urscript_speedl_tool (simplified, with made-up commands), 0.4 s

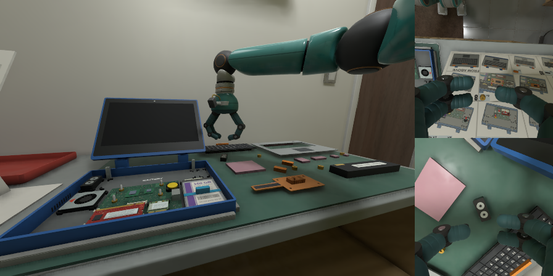R 54 88 453, 0 100 0, -85 0 53, 30, tips 0 -24 130, 12 23 131, -12 23 130. L -400 -85 84, -1 100 0, -97 -1 -25, 24, tips 0 22 129, 12 -20 131, -12 -20 130. Base. Camera 163, 0 18 98, 100 0 0

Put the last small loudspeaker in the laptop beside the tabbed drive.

right: speedl(in_tool([0.000, -0.003, 0.072, 0.00, 0.00, -0.62]), a=5)
right: rq_move(194)
right: set_thumb([0.000, 0.000, 0.000])
right: set_index([0.000, 0.000, 0.000])
right: set_middle([0.000, 0.000, 0.000])
left: speedl(in_tool([0.000, 0.000, 0.000, 0.00, 0.00, 0.00]), a=5)
left: rq_move(206)
left: set_thumb([0.000, 0.000, 0.000])
left: set_index([0.000, 0.000, 0.000])
left: set_middle([0.000, 0.000, 0.000])
set_base([0.000, 0.000, 0.000])
